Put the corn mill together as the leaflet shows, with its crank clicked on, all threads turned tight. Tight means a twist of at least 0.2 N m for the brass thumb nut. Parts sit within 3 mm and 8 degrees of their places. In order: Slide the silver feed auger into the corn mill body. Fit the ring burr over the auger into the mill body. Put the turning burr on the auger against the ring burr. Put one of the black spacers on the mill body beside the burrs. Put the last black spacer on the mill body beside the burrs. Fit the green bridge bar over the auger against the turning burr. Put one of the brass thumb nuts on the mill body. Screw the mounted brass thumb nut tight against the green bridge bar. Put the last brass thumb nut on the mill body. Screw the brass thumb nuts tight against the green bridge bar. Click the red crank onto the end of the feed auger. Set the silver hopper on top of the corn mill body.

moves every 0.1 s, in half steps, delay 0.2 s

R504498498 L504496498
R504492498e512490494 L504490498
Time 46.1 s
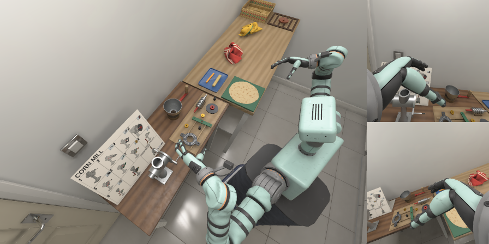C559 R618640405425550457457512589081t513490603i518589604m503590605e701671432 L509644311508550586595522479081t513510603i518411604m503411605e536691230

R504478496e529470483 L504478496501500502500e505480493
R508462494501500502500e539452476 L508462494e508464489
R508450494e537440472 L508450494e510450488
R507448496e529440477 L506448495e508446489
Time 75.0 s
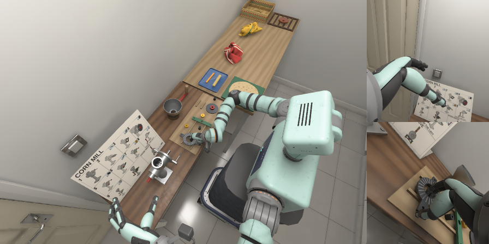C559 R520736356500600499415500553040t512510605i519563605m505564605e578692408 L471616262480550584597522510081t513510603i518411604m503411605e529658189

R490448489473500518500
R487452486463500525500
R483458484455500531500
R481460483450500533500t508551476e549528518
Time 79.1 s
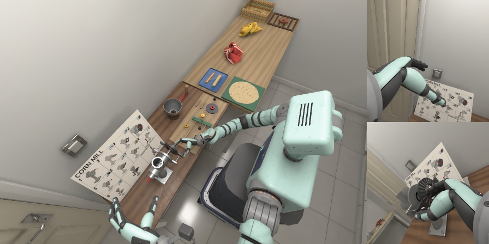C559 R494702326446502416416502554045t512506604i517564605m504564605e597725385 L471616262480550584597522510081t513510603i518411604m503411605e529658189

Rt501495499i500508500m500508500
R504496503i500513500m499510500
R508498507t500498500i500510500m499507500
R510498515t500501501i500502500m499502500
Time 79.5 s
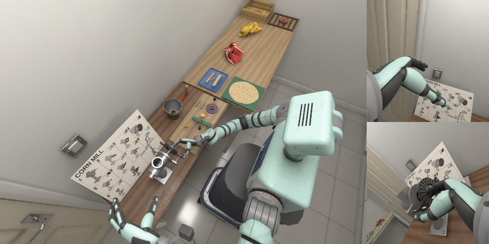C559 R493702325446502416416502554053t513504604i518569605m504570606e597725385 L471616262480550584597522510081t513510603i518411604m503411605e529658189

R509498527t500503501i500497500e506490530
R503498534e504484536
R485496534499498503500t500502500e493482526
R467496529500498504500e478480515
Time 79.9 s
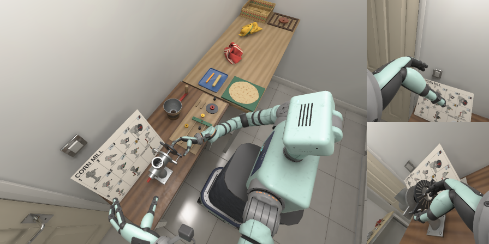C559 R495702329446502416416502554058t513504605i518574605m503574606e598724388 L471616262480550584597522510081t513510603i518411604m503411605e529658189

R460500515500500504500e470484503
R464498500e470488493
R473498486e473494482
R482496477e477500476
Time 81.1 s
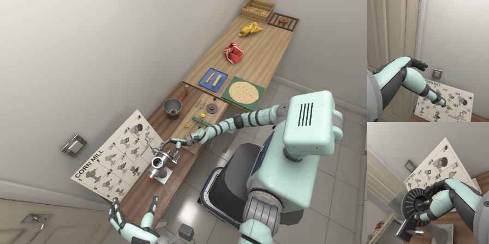C559 R480702326446500416416500554055t513505604i518573605m503573605e587720383 L471616262480550584597522510081t513510603i518411604m503411605e529658189

hold
Rm501500500
Rt500499500i500501500m501502500
R505496502i500502500
R511496513
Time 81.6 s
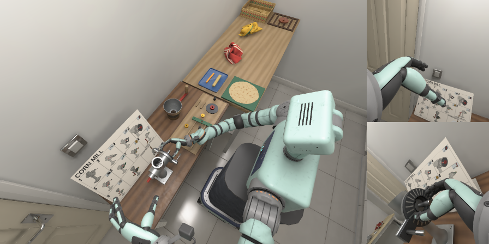C559 R480702326446500416416499554055t513505604i518573605m503573605e587720383 L471616262480550584597522510081t513510603i518411604m503411605e529658189

R521498530i500501500m501502500
R534498548504496500500
R549500565514490502500
R564504576524486504500m499500500
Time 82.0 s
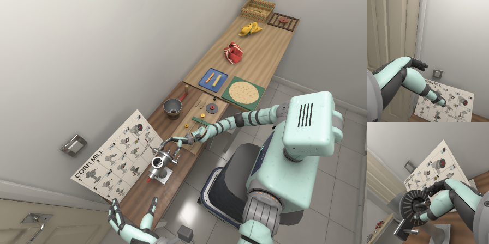C559 R483702330447501415415499553058t513504605i518575606m504575605e589720386 L471616261480550584597522510081t513510603i518411604m503411605e529658189

R576508583536478505500
R584510586546472504500
R588514590551468504500m500499500
R591514591554466505500
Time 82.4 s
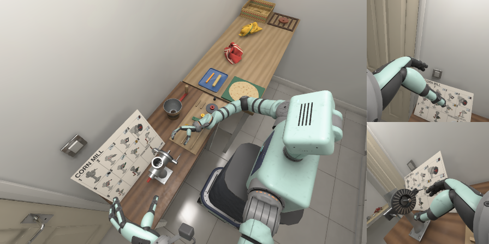C559 R497705346458519411409487540058t513504605i518575606m503575605e598709410 L471616262480550584597522510081t513510603i518411604m503411605e529658189

R591514596556466506500
R588514598557466503500e542344542
R581514598557466503500e537364522
R576516601557466503500
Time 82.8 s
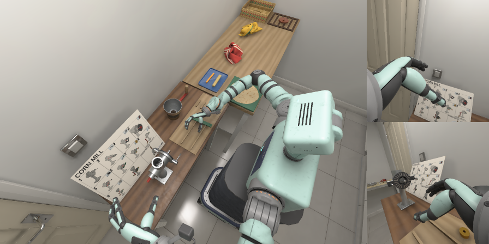C559 R517710367476553418404472510058t513504605i518575606m503575605e610675431 L471616262480550584597522510081t513510603i518411604m503411605e529658189

R567516605556466501500
R561518608558464501500
R559520607559464502500
R559520607559466502500
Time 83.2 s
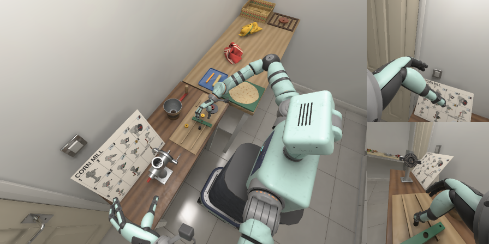C559 R533715389492582443407473475058t513504605i518575606m503574605e618651434 L471616262480550584597522510081t513510603i518411604m503411605e529658189

R554522603556468501500
R550526594552470501500
R541532576542476500500
R532534556531484500500
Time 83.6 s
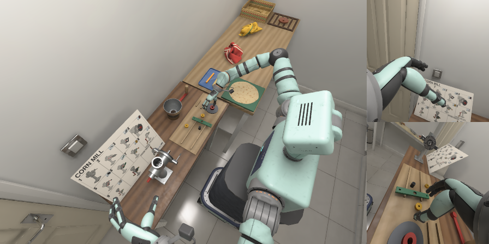C559 R545720413499598480417488445058t513504605i518575606m503574605e624642433 L471616262480550584597522510081t513510603i518411604m503411605e529658189

R519528531520490499500
R509520514
R503510505504498500500
hold
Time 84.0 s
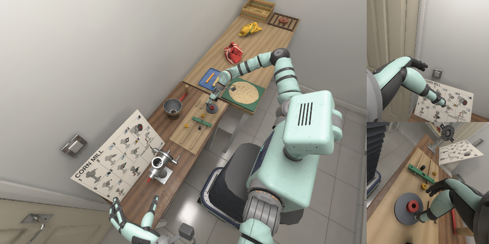C559 R551727424500600499424499435058t513504605i518575606m503574605e626642432 L471616262480550584597522510081t513510603i518411604m503411605e529658189

R504498498500500500500
hold
R501500497t500503500i500498500m500497500
R502518495t500505500i500496500m500495500
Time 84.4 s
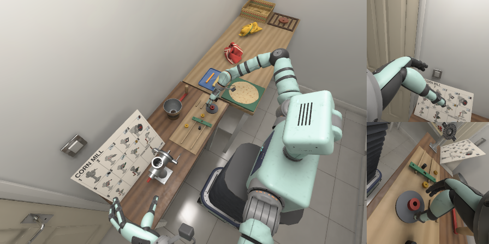C559 R551728424500600500424500435058t513504605i518575606m503574605e625642433 L471616262480550584597522510081t513510603i518411604m503411605e529658189

R505536493i500496500m500495500
R505540493t500505500i500496500m500495500
R505534496t500504500i500496500m500495500
R504520498t500504500i500495500m500495500
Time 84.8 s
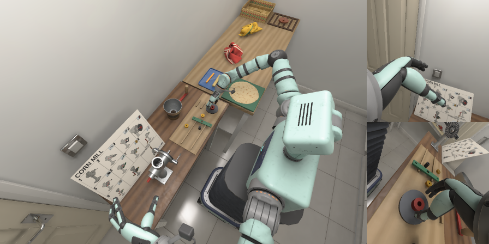C559 R551734423500600500424500435050t513508605i518571605m503570605e624644433 L471616262480550584597522510081t513510603i518411604m503411605e529658189

R502508499t500504500i500495500m500495500
Rt500504500i500495500m500495500
Rt500504500i500495500m500495500
Rt500504500i500495500m500495500
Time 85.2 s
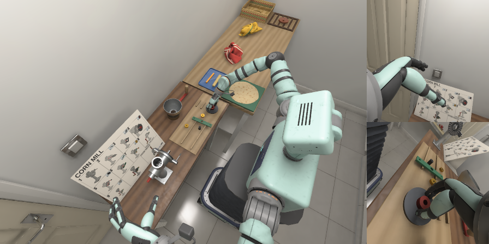C559 R551738423500600500424500435040t513513605i518566605m503564605e623648434 L471616262480550584597522510081t513510603i518411604m503411605e529658189

Rt500501500i500494500m500495500
Rt500499500i500494500m500495500
Ri500494500m500495500
Ri500494500m500495500
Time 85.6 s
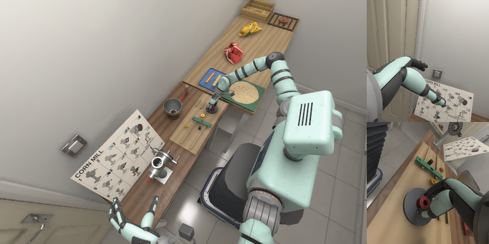C559 R551738423500600500424500435032t513515605i518561606m503558605e623648434 L471616262480550584597522510081t513510603i518411604m503411605e529658189

Ri500493500m500495500
Ri500493500m500495500
Ri500493500m500500499
Ri500492500m500501500
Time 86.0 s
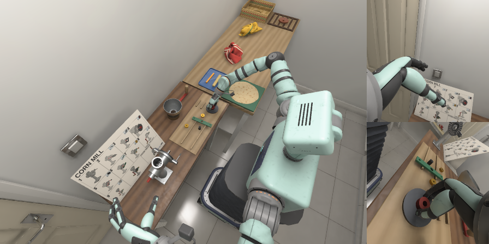C559 R551738422499600500424500435029t513512605i518555606m503553606e623648434 L471616262480550584597522510081t513510603i518411604m503411605e529658189

Ri500492499
R503496501t501514498i500491497m500496499
R503488501t502526494i499486493m500491497
R503478501t502531492i499484492m500490496
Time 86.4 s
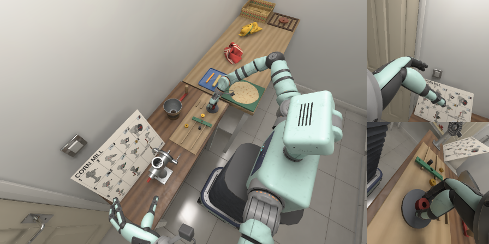C559 R551738422499600500424500435028t513511605i518550607m503553605e623648434 L471616262480550584597522510081t513510603i518411604m503411605e529658189

R502470499t503531491i498481491
R502472499500500500500t503531491i498480491m501491496
R503478496
R502484499t506530491
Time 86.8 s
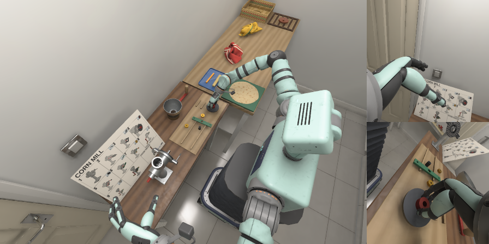C559 R551734423499600500424500435022t511515604i523550606m503550605e624645433 L471616262480550584597522510081t513510603i518411604m503411605e529658189

hold
hold
hold
hold
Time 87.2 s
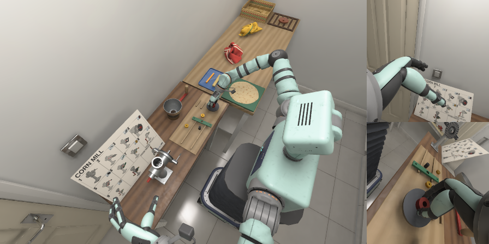C559 R551732423500600500424500435023t512515604i518551606m503550605e624644433 L471616262480550584597522510081t513510603i518411604m503411605e529658189

hold
R501496497
R500496496
hold
Rt505531490i498479490
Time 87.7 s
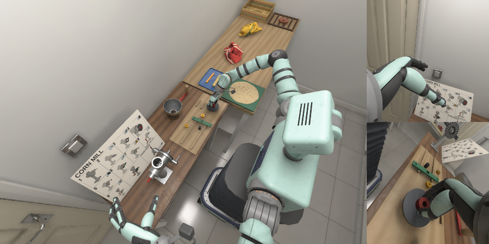C559 R551732423500600500424500435023t512515604i518551606m503550605e624644433 L471616262480550584597522510081t513510603i518411604m503411605e529658189

hold
hold
R500488496498500501500
R493478490496500502500
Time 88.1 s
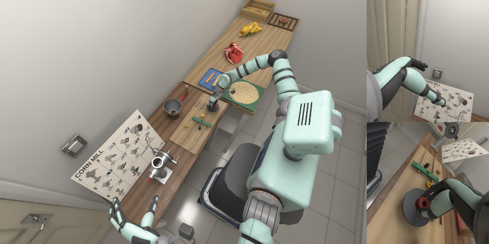C559 R551732422500600500424500435023t513515604i521550606m503550605e624644433 L471616262480550584597522510081t513510603i518411604m503411605e529658189

R481464480492498506500i495478490
R469452468486496511500
R456442455478494515500
R444434445474492519500
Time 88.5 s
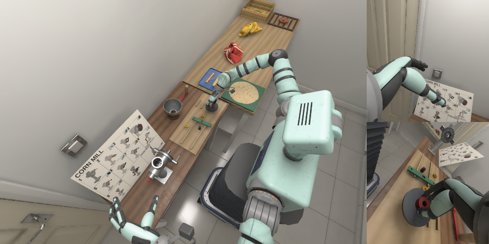C559 R548727419496600495425494434023t513515604i520551606m503550605e624643433 L471616262480550584597522510081t513510603i518411604m503411605e529658189

R435432440470492521500
R434432437468490522500
R433434435469490524500
R433436435468492525500
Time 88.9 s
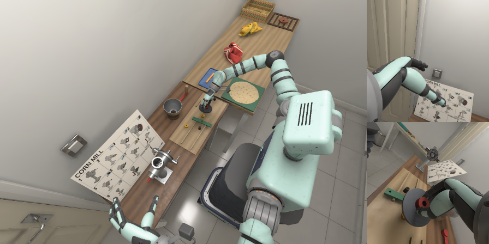C559 R534714407484595475431471434023t514515604i518552606m503550605e621646433 L471616262480550584597522510081t513510603i518411604m503411605e529658189

R437446430466494526500
R439458425465494528500
R444476416461496530500
R447490410458498532500t502530491
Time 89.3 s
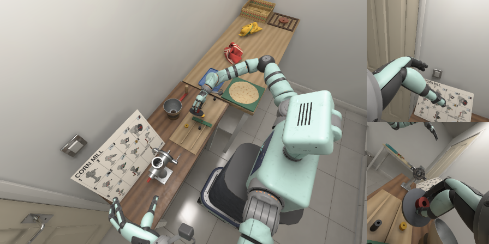C559 R519701391470582451443444440023t515515604i518551606m503550605e613653433 L471616262480550584597522510081t513510603i518411604m503411605e529658189

R449502405456500533500
R450508402456502533500
R449510400455502535500
R451510399455502535500
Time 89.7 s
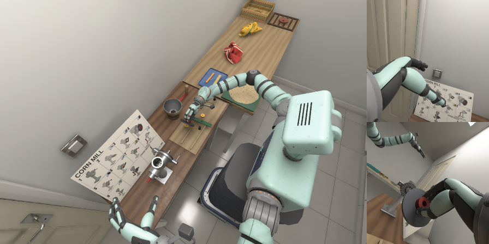C559 R506700370455554429460417461023t515515605i518551606m503550605e603674430 L471616262480550584597522510081t513510603i518411604m503411605e529658189

R452510401458502532500
R453510403460502528500t501531490i499478489
R459508415468502522500
R469506433479502517500
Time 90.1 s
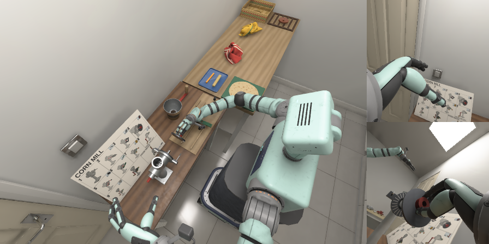C559 R494701349446517418483402491023t515514605i518551606m503549605e590701411 L471616262480550584597522510081t513510603i518411604m503411605e529658189

R481500456487500511500
R490498474i500480491
hold
R503496496
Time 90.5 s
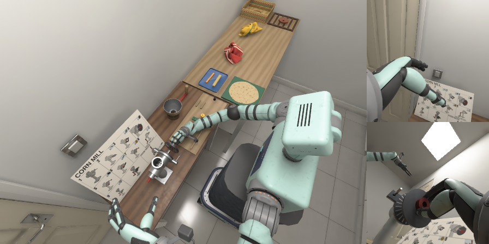C559 R487702336445499417493400505023t513514604i516550606m503549604e579709393 L471616262480550584597522510081t513510603i518411604m503411605e529658189

hold
hold
hold
Ri497480490
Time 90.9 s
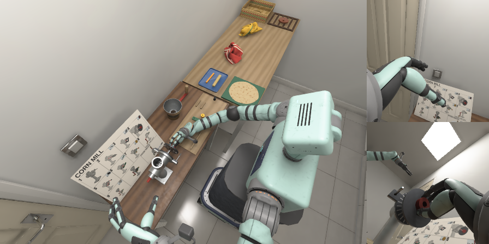C559 R487702335444500417493400505023t512514604i520550606m503550605e578709391 L471616262480550584597522510081t513510603i518411604m503411605e529658189

R504494503
R504494505
hold
hold
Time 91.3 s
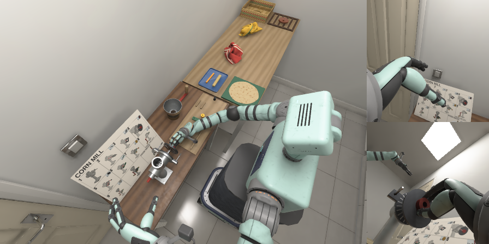C559 R487702336444500417493400505024t512514604i516550605m503550605e578709391 L471616262480550584597522510081t513510603i518411604m503411605e529658189

Ri501480491
hold
R504494498498500501500
R503492496i503481492
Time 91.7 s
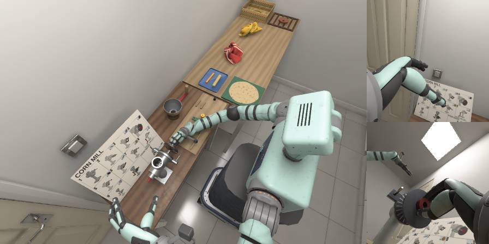C559 R487702336444500417493400505024t513513604i514550605m503550605e578709391 L471616262480550584597522510081t513510603i518411604m503411605e529658189

R504490494
R504490494
R505492496
Rt501532491
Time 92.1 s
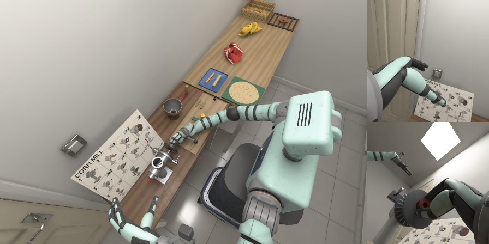C559 R487701335444499417493400506024t514513604i513550605m503550604e578709391 L471616262480550584597522510081t513510603i518411604m503411605e529658189

hold
hold
R504494498t500532490
R504494498500498500500
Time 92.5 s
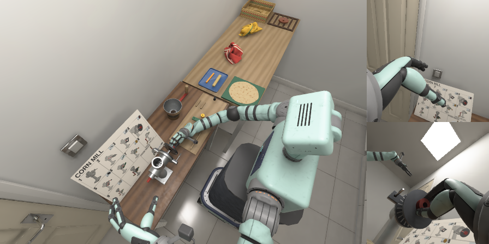C559 R487701334444499417493400506024t513513605i514550605m503550604e578710391 L471616262480550584597522510081t513510603i518411604m503411605e529658189

hold
R502494499503496501500
R501494497
R501496497
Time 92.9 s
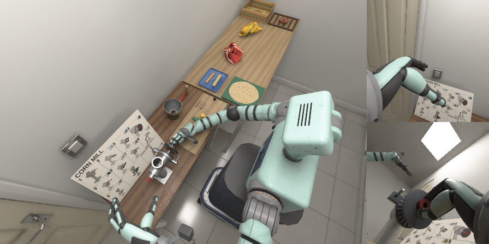C559 R487701334445500416493400505024t512513604i514550605m503550605e578709391 L471616262480550584597522510081t513510603i518411604m503411605e529658189

R500496496
R501494493
R501494493t500532490
R500496496
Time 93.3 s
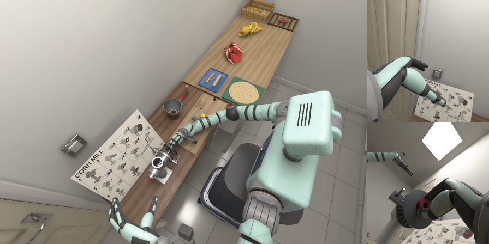C559 R486701333446500416493400504024t512513604i514550605m503550605e577708390 L471616262480550584597522510081t513510603i518411604m503411605e529658189

R501496497
R501494497
hold
R503496501
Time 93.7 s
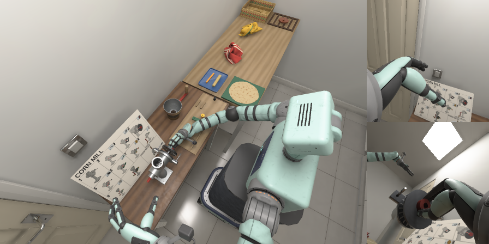C559 R486701332446500416493400504024t510513604i514549605m503550605e576708389 L471616262480550584597522510081t513510603i518411604m503411605e529658189

hold
hold
hold
R502494499
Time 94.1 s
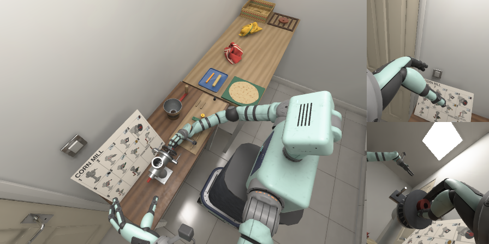C559 R486701332446500416493400504024t509513604i514549605m503550605e576708389 L471616262480550584597522510081t513510603i518411604m503411605e529658189

R500494496
R497496490
R495496485t504532490
R492496484
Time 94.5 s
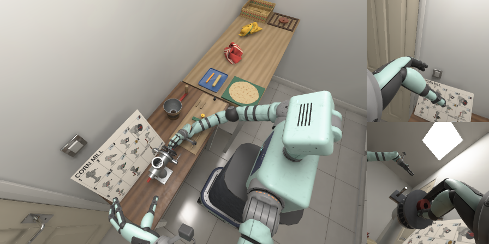C559 R485700331446500416493400504024t509513604i514549605m503550605e576708389 L471616262480550584597522510081t513510603i518411604m503411605e529658189

R493496486
R497496488
R498494492
hold
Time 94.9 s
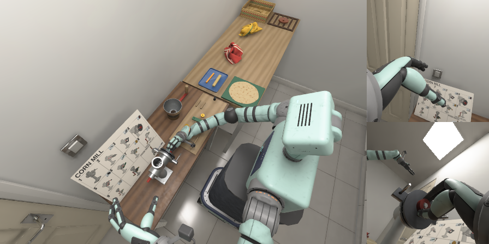C559 R483701327446500416493400504024t510513604i514549605m503550605e573708386 L471616262480550584597522510081t513510603i518411604m503411605e529658189

hold
hold
hold
hold
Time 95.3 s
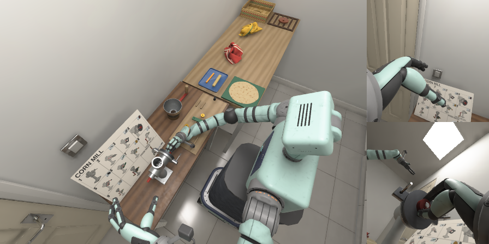C559 R483700327446500416493400504024t510513604i514549605m503550605e573708385 L471616262480550584597522510081t513510603i518411604m503411605e529658189

hold
hold
R503496501t502517497i502489496m500496498
Rt501500500i500499500m500499500
R504496500t500499500i500501500m500501500
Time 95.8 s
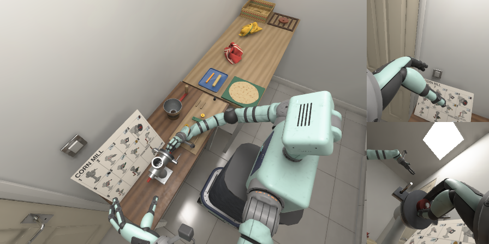C559 R483700327446500416493400504024t510513604i514549605m503550605e573708385 L471616262480550584597522510081t513510603i518411604m503411605e529658189

Rt500499500i499502500m500502500
Rt499500500i499503500m500503500
Rt500499500i499503500m500503500
Rt501497499i500512500m500511500
